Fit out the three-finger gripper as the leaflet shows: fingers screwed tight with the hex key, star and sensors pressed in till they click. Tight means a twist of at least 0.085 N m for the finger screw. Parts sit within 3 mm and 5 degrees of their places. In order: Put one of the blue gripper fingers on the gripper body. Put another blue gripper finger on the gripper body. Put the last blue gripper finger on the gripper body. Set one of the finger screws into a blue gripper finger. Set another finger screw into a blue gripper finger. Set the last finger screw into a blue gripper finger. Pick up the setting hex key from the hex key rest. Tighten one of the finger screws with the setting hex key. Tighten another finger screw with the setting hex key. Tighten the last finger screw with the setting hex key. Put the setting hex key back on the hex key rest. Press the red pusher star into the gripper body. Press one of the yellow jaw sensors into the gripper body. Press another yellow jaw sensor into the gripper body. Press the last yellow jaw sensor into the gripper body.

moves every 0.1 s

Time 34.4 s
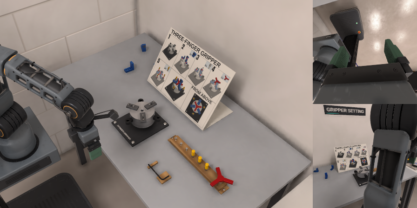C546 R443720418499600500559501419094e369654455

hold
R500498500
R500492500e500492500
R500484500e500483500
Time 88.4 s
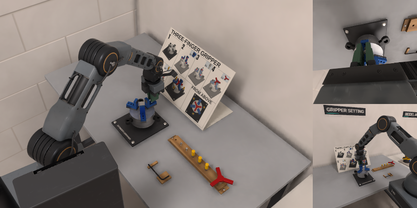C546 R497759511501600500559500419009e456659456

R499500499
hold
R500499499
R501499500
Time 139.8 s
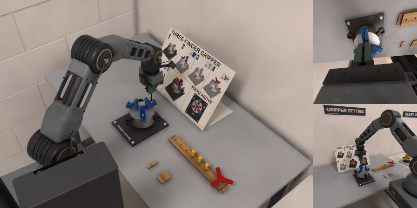C546 R495746509499600500570500428005e453652451

R501500500501441499500
R501500500501441499500
R500500501500441499500
R500500501500441499500
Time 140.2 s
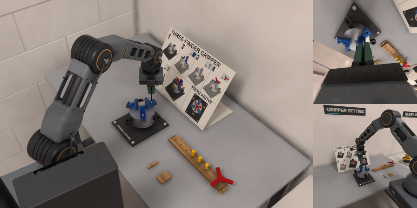C546 R495746509499600500600501509005e453652451

R500500501500441499500
R500500500501442500500
R500500500501441500500
R500500500500441500500
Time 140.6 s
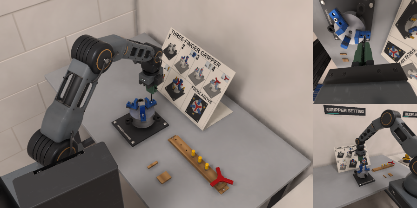C546 R495746509499600500565501576005e453652450

R500500500500441499500
R500500500500441499500
R500501500500445500500
R500503500500466500500
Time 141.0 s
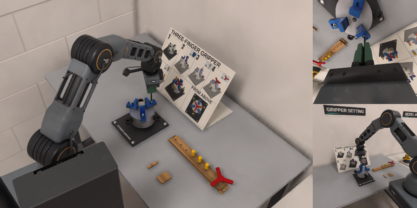C546 R495745509499600500473500596005e453652451

R500505500500488500500
hold
R500505500
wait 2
R499502500
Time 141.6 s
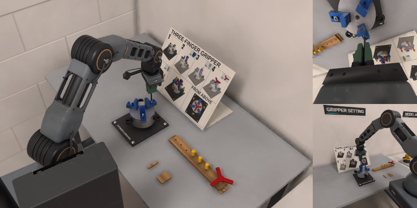C546 R495746509499600500462500593005e453652451

R499499500
hold
R500499500500502500500
R500499500500509500500
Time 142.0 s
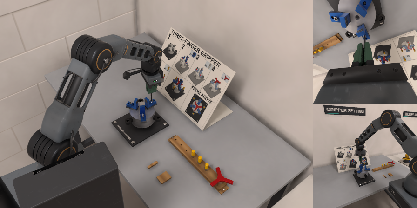C546 R495746509500600500463500593005e453652451

R500499500500515500500
R500499500500511500500
R500500500500504500500
R500502500
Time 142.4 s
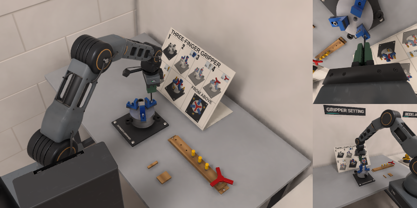C546 R495745509500600500477500597005e453652451

R500503500
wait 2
R500500500
R500499500
hold
R500499500500497500500
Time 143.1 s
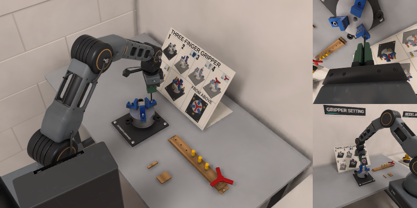C546 R495745509500600500477500597005e453652451

R500500500500483500500
R500500500500470500500
R499500500500477500500
hold
